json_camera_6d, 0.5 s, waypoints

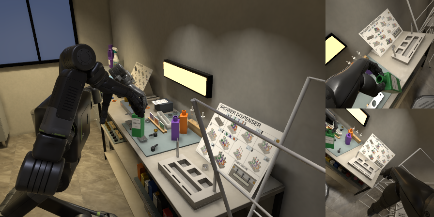R -131 24 765, 3 93 37, 86 -21 46, 96, tips 15 -12 123, 21 106 124, 4 106 125, -13 107 122, -28 104 102. L -131 7 1277, -2 98 21, -100 -1 -1, 17, tips 15 -32 124, 24 -63 125, 5 -64 125, -10 -43 56, -22 -42 51. Base. Camera 736, -2 -93 -37
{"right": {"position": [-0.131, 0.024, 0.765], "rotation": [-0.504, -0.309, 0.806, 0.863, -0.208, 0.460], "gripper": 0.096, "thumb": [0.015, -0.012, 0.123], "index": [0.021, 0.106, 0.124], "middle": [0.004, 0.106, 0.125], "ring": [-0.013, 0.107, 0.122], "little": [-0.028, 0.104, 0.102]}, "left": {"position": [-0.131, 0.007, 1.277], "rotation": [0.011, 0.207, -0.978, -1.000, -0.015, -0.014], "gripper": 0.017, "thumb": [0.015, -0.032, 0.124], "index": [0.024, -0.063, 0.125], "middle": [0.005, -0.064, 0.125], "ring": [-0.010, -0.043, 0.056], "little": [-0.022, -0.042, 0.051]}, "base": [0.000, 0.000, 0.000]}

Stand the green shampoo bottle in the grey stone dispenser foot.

{"right": {"position": [-0.131, 0.025, 0.764], "rotation": [-0.504, -0.309, 0.806, 0.863, -0.209, 0.460], "gripper": 0.096, "thumb": [0.015, -0.012, 0.123], "index": [0.021, 0.106, 0.124], "middle": [0.004, 0.106, 0.125], "ring": [-0.013, 0.107, 0.122], "little": [-0.028, 0.104, 0.102]}, "left": {"position": [-0.101, 0.038, 1.160], "rotation": [-0.283, 0.134, -0.950, -0.959, -0.047, 0.279], "gripper": 0.002, "thumb": [0.015, -0.050, 0.118], "index": [0.022, -0.054, 0.122], "middle": [0.005, -0.054, 0.121], "ring": [-0.011, -0.044, 0.056], "little": [-0.021, -0.041, 0.051]}, "base": [0.000, 0.000, 0.000]}
